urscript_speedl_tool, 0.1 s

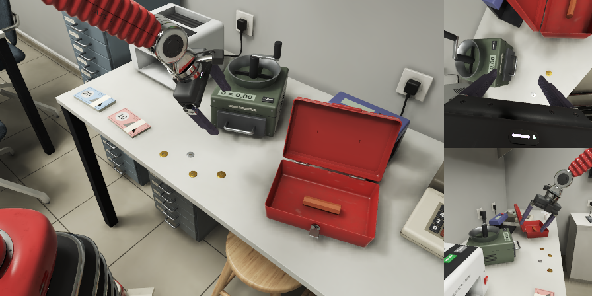R -9 559 743, 39 86 32, -25 43 -87, 117. Camera 1479, 0 68 73, 100 0 0

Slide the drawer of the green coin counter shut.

speedl(in_tool([0.000, 0.000, 0.000, 0.00, 0.00, 0.00]), a=5)
rq_move(0)
